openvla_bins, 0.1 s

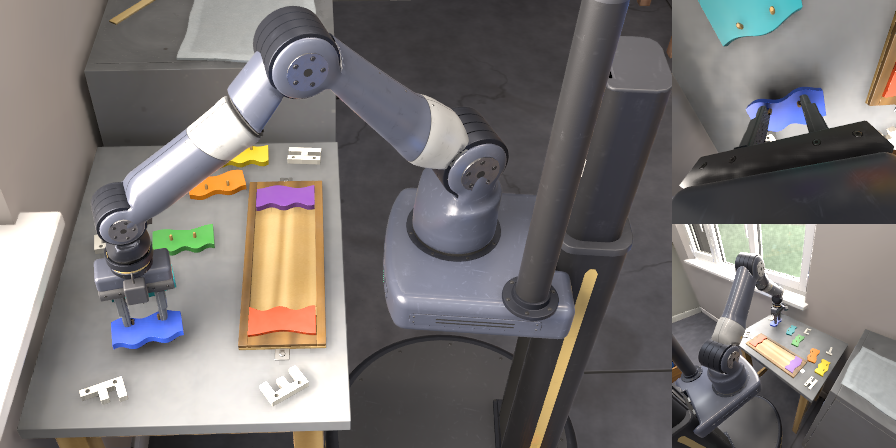R -306 145 1293, 0 71 70, 97 -17 17, 46. Base. Camera 1921, 0 -71 -70

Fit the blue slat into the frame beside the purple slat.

138 117 134 128 152 152 85 128 128 128
